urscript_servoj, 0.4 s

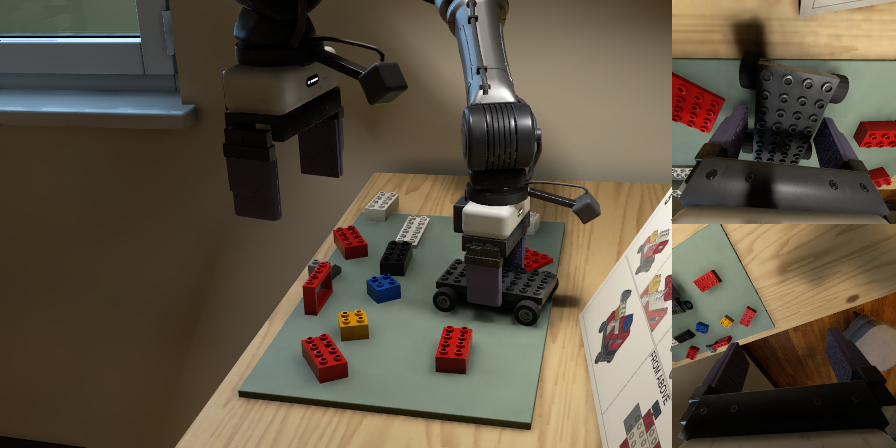R joints 85 63 -106 113 80 -73 51, 452 -334 273, 0 0 -100, 0 -100 0, 94. L joints 60 6 -104 60 70 -62 64, 514 4 41, 0 0 -100, 2 -100 0, 80. Torso joints 495. Base. Camera 842 -959 537, -45 81 -38, 88 47 -6
servoj([1.4893, 1.1030, -1.8448, 1.9642, 1.3974, -1.2673, 0.8927]) # right
rq_move(0) # right
servoj([1.0423, 0.1038, -1.8106, 1.0487, 1.2164, -1.0769, 1.1232]) # left
rq_move(38) # left
set_torso([0.495])
set_base([0.000, 0.000, 0.0000])

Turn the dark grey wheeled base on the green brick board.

servoj([1.0420, 0.1038, -1.8102, 1.0481, 1.2154, -1.0762, 1.1230]) # left
rq_move(119) # left
set_base([0.000, 0.000, 0.0003])
